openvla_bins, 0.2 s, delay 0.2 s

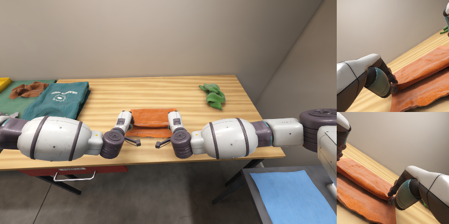R 24 65 790, -2 22 98, -4 -97 22, 0, tips 20 43 154, 31 62 155, 3 62 155. L -212 63 789, -2 22 97, 5 97 -22, 0, tips 21 -45 154, 30 -64 155, 6 -64 154. Base. Head 0 49. Camera 1498, 0 -66 -75

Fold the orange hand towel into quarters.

128 128 128 128 128 128 0 128 128 128 128 128 128 128 128 128 128 128 128 128 128 128 0 128 128 128 128 128 128 128 128 128 128 128 128 128 128
